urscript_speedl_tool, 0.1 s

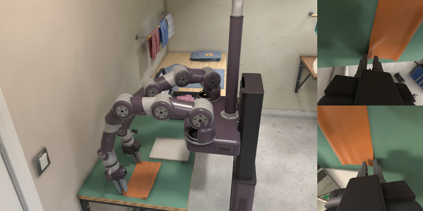R -174 1012 1268, 31 95 2, -93 30 20, 20. L -234 1010 1037, 28 95 -15, 93 -30 -20, 20. Base. Camera 1040, -3 47 88, 100 6 0

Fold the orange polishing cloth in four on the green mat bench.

speedl(in_tool([-0.021, 0.037, -0.112, -0.31, -0.02, 0.03]), a=5) # right
rq_move(185) # right
speedl(in_tool([-0.008, -0.030, -0.111, 0.30, -0.03, -0.03]), a=5) # left
rq_move(185) # left
set_base([0.000, 0.000, 0.00])
